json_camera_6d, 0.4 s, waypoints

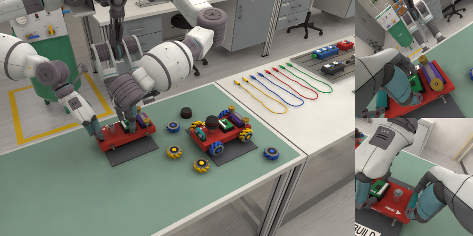R -295 49 1025, 20 66 72, 51 56 -65, 25, tips 25 26 153, 24 87 155, 9 56 79. L -190 20 1077, 1 77 64, 49 55 -67, 56, tips 21 -20 153, 33 -97 155, 9 -96 154. Base. Camera 780, -1 -77 -64
{"right": {"position": [-0.295, 0.049, 1.025], "rotation": [0.836, -0.502, 0.221, 0.509, 0.560, -0.654], "gripper": 0.025, "thumb": [0.025, 0.026, 0.153], "index": [0.024, 0.087, 0.155], "middle": [0.009, 0.056, 0.079]}, "left": {"position": [-0.190, 0.020, 1.077], "rotation": [0.871, -0.325, 0.369, 0.491, 0.554, -0.672], "gripper": 0.056, "thumb": [0.021, -0.020, 0.153], "index": [0.033, -0.097, 0.155], "middle": [0.009, -0.096, 0.154]}, "base": [0.000, 0.000, 0.000]}

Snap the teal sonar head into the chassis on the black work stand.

{"right": {"position": [-0.297, 0.050, 1.026], "rotation": [0.826, -0.550, 0.125, 0.501, 0.614, -0.610], "gripper": 0.010, "thumb": [0.027, 0.060, 0.144], "index": [0.028, 0.053, 0.143], "middle": [0.009, 0.056, 0.079]}, "left": {"position": [-0.189, 0.027, 1.082], "rotation": [0.871, -0.326, 0.368, 0.491, 0.554, -0.672], "gripper": 0.056, "thumb": [0.021, -0.020, 0.153], "index": [0.033, -0.096, 0.155], "middle": [0.009, -0.097, 0.154]}, "base": [0.000, 0.000, 0.000]}
